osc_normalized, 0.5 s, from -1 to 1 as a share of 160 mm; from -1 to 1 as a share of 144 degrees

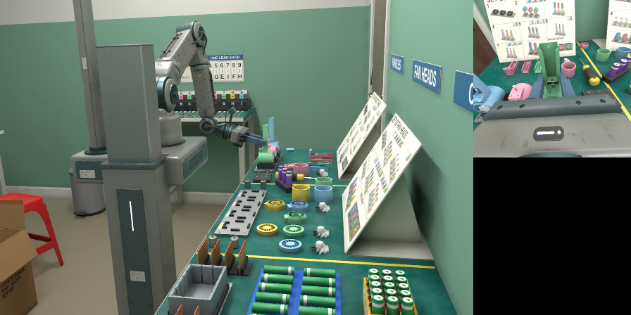R 363 -300 912, -1 -97 -26, -100 1 0, 30. Base. Camera -1336 -549 1285, 95 20 -24, 20 -98 -4

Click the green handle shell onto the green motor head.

[-0.004, 0.001, 0.000, 0.000, 0.000, 0.000, 0.17, 0.000, 0.000, 0.000]
